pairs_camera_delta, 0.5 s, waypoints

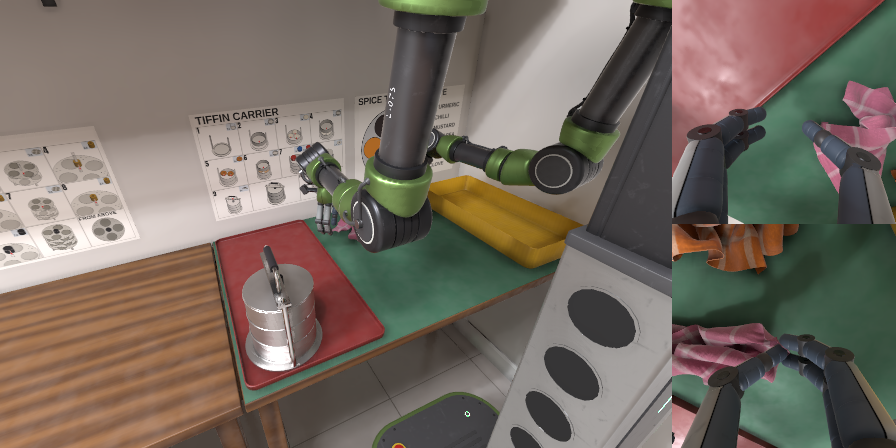R 226 -49 1043, 4 86 50, 96 11 -26, 0, tips 0 -5 141, 12 4 144, -12 3 143. L -17 5 948, 4 87 50, 37 -48 80, 40, tips 0 29 146, 12 -28 147, -12 -28 146. Base. Camera 570, -4 -86 -50

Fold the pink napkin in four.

R: position x=+61 y=-11 z=-51 rotation rx=-0.1 ry=+0.1 rz=-0.2 thumb thumb_x=+0 thumb_y=+11 thumb_z=-6 index index_x=+0 index_y=-9 index_z=-5 middle middle_x=+0 middle_y=-8 middle_z=-4 | L: position x=+0 y=+0 z=+0 thumb thumb_x=+0 thumb_y=+0 thumb_z=-1 index index_x=+0 index_y=+0 index_z=+0 middle middle_x=+0 middle_y=+0 middle_z=+0
